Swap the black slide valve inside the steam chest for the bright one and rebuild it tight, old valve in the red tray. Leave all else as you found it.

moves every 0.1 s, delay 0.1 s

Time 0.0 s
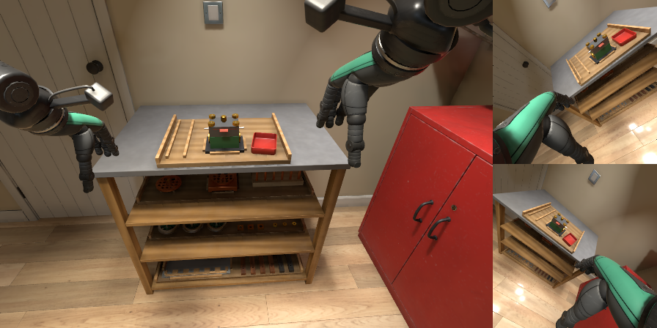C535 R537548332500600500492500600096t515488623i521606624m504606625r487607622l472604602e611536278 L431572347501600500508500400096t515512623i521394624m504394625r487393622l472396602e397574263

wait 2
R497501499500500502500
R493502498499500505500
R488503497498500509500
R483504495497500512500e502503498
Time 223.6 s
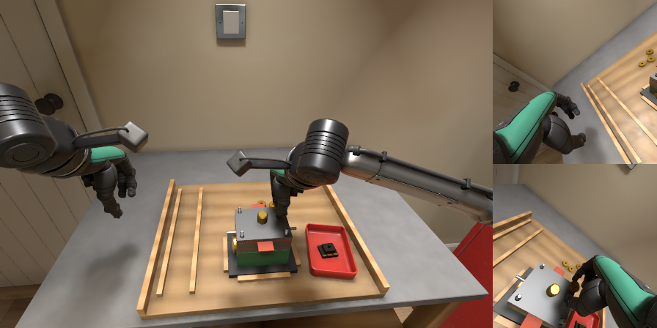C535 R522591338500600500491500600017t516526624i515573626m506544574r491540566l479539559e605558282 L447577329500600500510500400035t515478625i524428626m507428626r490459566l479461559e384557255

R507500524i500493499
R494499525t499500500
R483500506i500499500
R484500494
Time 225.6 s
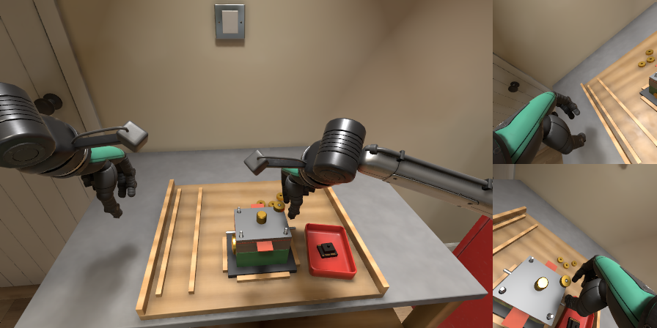C535 R525591344500600500491500600014t515526624i515568625m506544574r491540566l479539559e603557284 L447577329500600500510500400035t515478625i524428626m507428626r490459566l479461559e384557255

R477500499
R475499505i500501500
R482499497t506504500
R492500479t506509499e502499499
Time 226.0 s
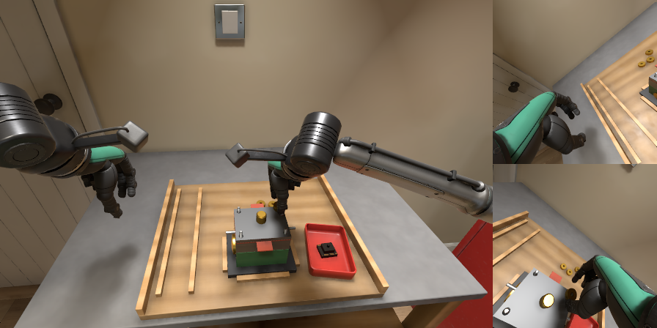C535 R516591345500600500491500600021t513519625i515568625m506544574r490540566l479539559e596559288 L447577329500600500510500400035t515478625i524428626m507428626r490459566l479461559e384557255

R506500478t502505499
R517499494t500501500
R523500500t499499500
R525501494
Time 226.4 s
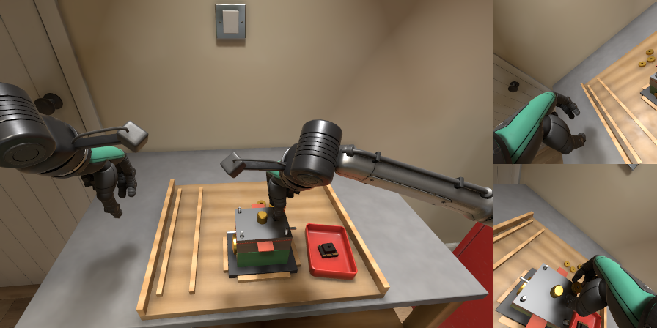C535 R520591339500600500491500600015t516527624i516570626m506544574r490540566l479539559e602558284 L447577329500600500510500400035t515478625i524428626m507428626r490459566l479461559e384557255

R518501502i499495499
R507499522t499500500i500493499
R494499523i500497500
R483500506
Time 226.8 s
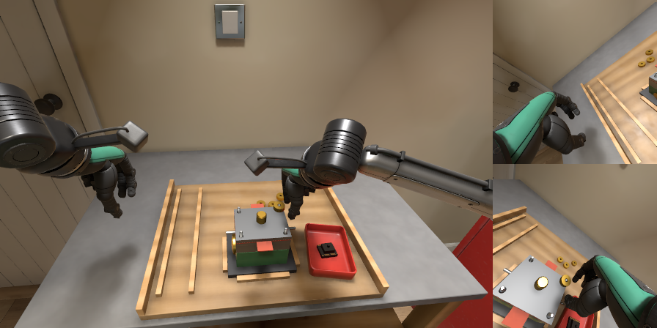C535 R525591344500600500491500600014t515526624i515567625m506544574r491540566l479539559e603558284 L447577329500600500510500400035t515478625i524428626m507428626r490459566l479461559e384557255

R478500499i500501500
R476499505
R481499496t507504500e487499510
R489499478t510510500e501498500
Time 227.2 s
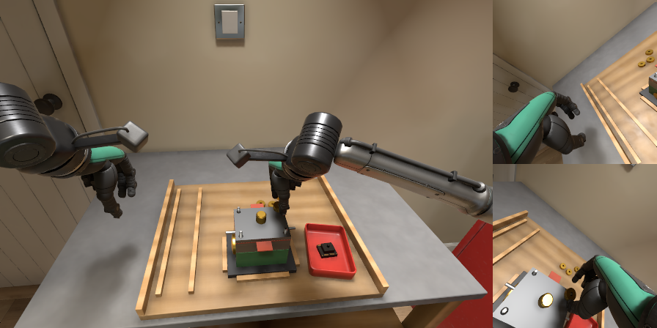C535 R517592345500600500491500600024t509517625i515568625m506544574r490540566l479539559e596558288 L447577329500600500510500400035t515478625i524428626m507428626r490459566l479461559e384557255

R504500479
R517500495t500502500
R523500500t499499500
R525500494t498499500
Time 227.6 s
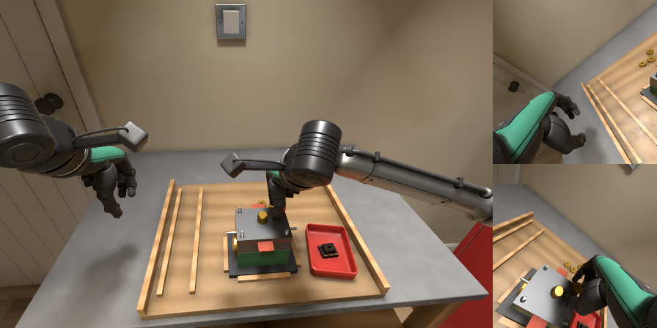C535 R520592339500600500491500600014t516527624i515570625m506544574r490540566l479539559e602558284 L447577329500600500510500400035t515478625i524428626m507428626r490459566l479461559e384557255

R518500502t499499500i500496500
R507500521i500494500
R494499522i500497500
R483500506i500499500
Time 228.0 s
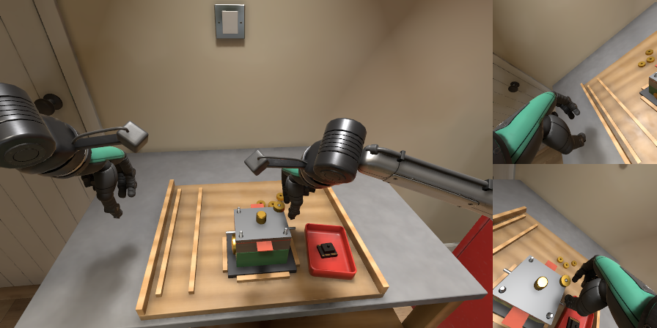C535 R525592342500600500491500600015t515526624i515568626m506544574r491540566l479539559e604557283 L447577329500600500510500400035t515478625i524428626m507428626r490459566l479461559e384557255

R478500499
R475499505
R482499497t505504500
R491499479t506509499e501498500
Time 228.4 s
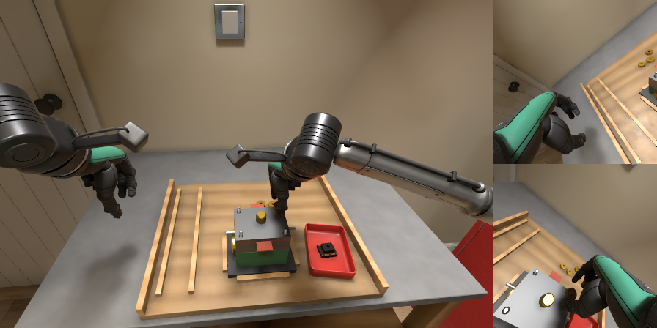C535 R516591345500600500491500600021t513519625i515567626m506544574r490540566l479539559e596559288 L447577329500600500510500400035t515478625i524428626m507428626r490459566l479461559e384557255

R506500478t502505499
R517499494t500501500
R516500506t499500500
R510500509
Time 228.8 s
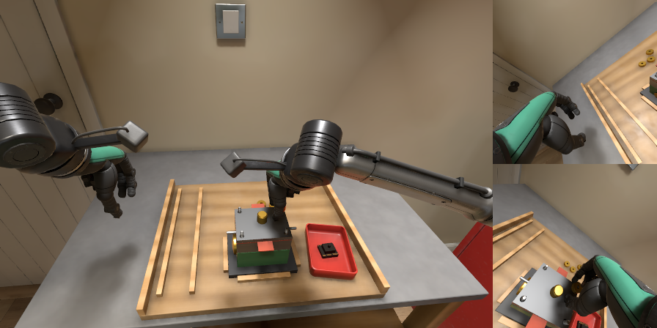C535 R519591339499600500491500600015t516526624i516569626m506544574r491540566l479539559e601558285 L447577329500600500510500400035t515478625i524428626m507428626r490459566l479461559e384557255

R503500506
Ri499499499
Rt499499500
hold
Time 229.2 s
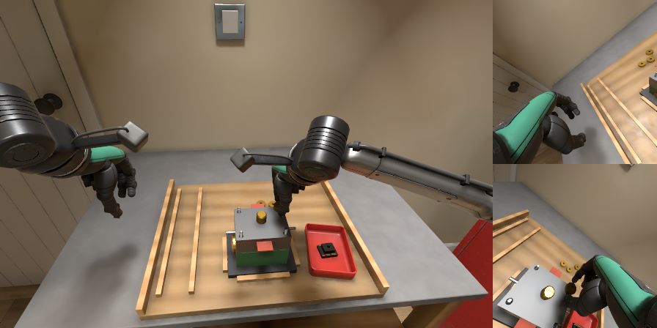C535 R520591341500600500491500600014t516526624i515567625m506544574r491540566l479539559e601558285 L447577329500600500510500400035t515478625i524428626m507428626r490459566l479461559e384557255

Ri500501500
R500493501
R500483502t500499500i500502500
R502481511t500496500i500504500
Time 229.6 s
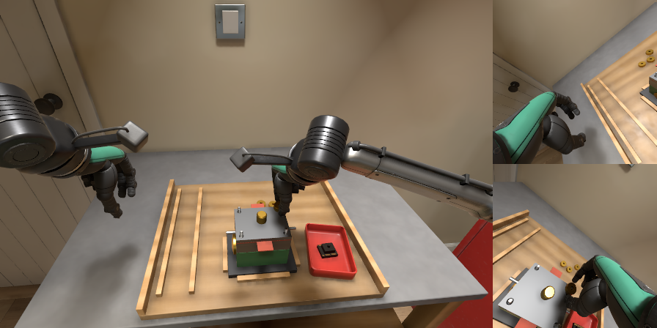C535 R520590341500600500491500600015t515526624i515568625m506544574r491540566l479539559e601557286 L447577329500600500510500400035t515478625i524428626m507428626r490459566l479461559e384557255

R505487523
R508500534
R509513541
R509526541e492505505
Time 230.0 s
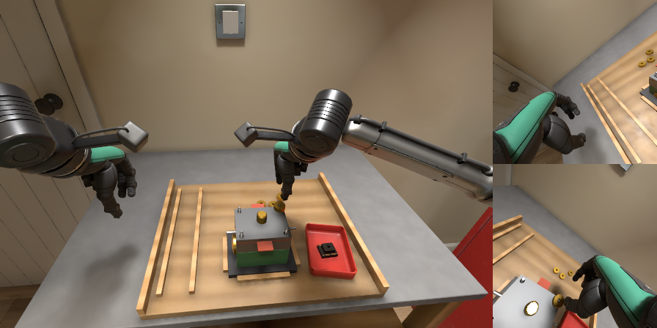C535 R523586352500600500491500600021t515522624i515571625m506544574r491540566l479539559e598556288 L447577329500600500510500400035t515478625i524428626m507428626r490459566l479461559e384557255

R508533539
R508536536
R507536534
R506531529
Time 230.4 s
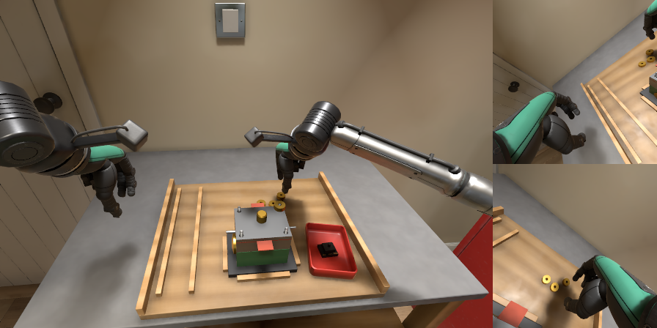C535 R526599367500600499491501600021t515522624i515572625m506544574r491540566l479539559e593560290 L447577328500600500510500400035t515478625i524428626m507428626r490459566l479461559e384557255

R505524523
R503515513
R501506505
hold
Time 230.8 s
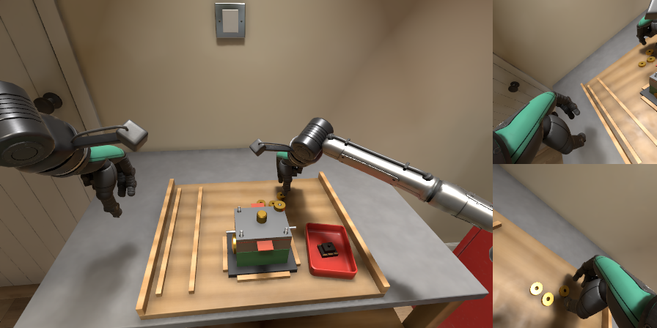C535 R528608375500600499491501600021t515522624i515572625m506544574r490540566l479539559e590562291 L447577328500600500510500400035t515478625i524428626m507428626r490459566l479461559e384557255

hold
R500506500
R500513500
R500516500
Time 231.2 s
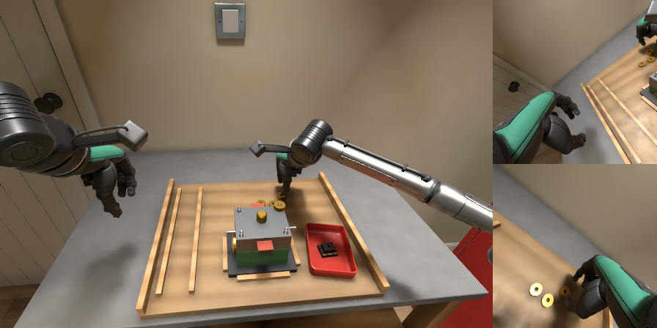C535 R528610376500600500491500600021t515522624i515572625m506544574r490540566l479539559e590563291 L447577328500600500510500400035t515478625i524428626m507428626r490459566l479461559e384557255

R500515499
R500512499
R500508500
R500504500
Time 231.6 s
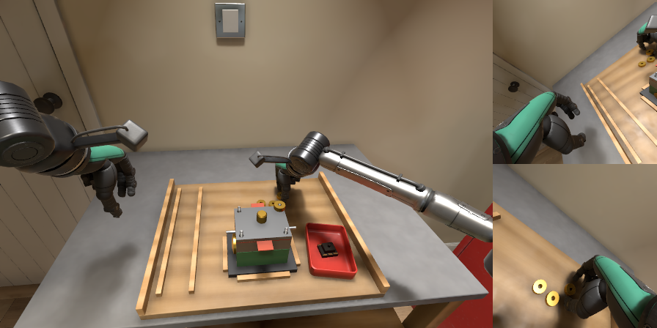C535 R528615376500600500491500600021t515522624i515572625m506544574r491540566l479539559e590565290 L447577328500600500510500400035t515478625i524428626m507428626r490459566l479461559e384557255

hold
hold
Rt500504500i500498500
Rt500509500i500492500
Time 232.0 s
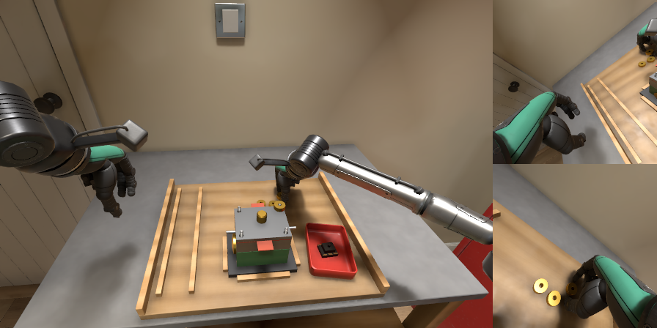C535 R528616376500600500491500600020t515522624i515571625m506544574r491540566l479539559e590565290 L447577328500600500510500400035t515478625i524428626m507428626r490459566l479461559e384557255

Rt500512500i500489500
Rt500502500i500498500
Rt501505499i501496499m500500499r500500499l500500499
Rt501509497i501492497m500500497r500500497l500500497
Rt501511497i501490497l501500497
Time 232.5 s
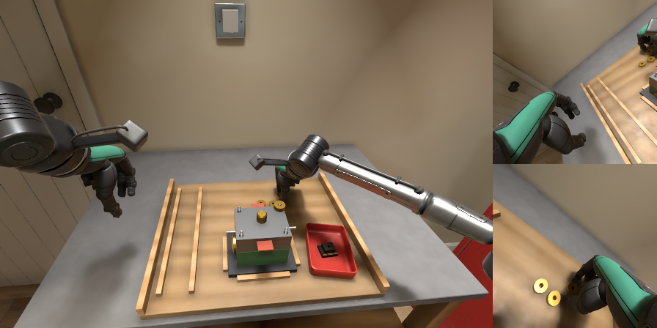C535 R528616376500600500491500600009t515530624i516564625m506544573r491540566l479539559e590565290 L447577328500600500510500400035t515478625i524428626m507428626r490459566l479461559e384557255

Ri501490497m500500497r500500497
Rm500500497r499500497l501501498
Rm500500497l500500498
Rm500500497r500500497l500500498
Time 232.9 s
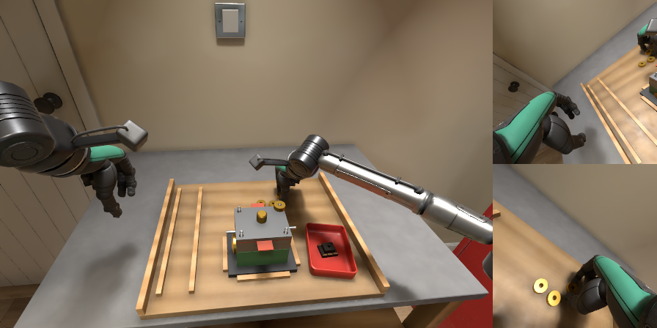C535 R528616376500600500491500600007t515531624i515564625m506544569r490540562l479540555e590565290 L447577328500600500510500400035t515478625i524428626m507428626r490459566l479461559e384557255

R500497499m500500497l500500498 L498500499
R498488497t500510497m500500497r500501497l500501498 L489500498
R495477494e503489502 L478499497
R487469484m500500497r500501498l500501498 L468499496
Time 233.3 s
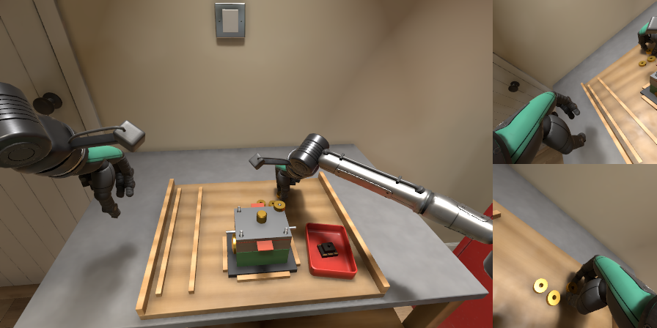C535 R527613375500600500491500600007t515531624i515564625m506544566r490541559l479540553e590564290 L444577328500600500510500400035t515478625i524428626m507428626r490459566l479461559e382555251

R480466473 L463500496
R474466466m500501498r500501498l500501499 L466500496
R473466465 L475499497
R472467464 L487499499
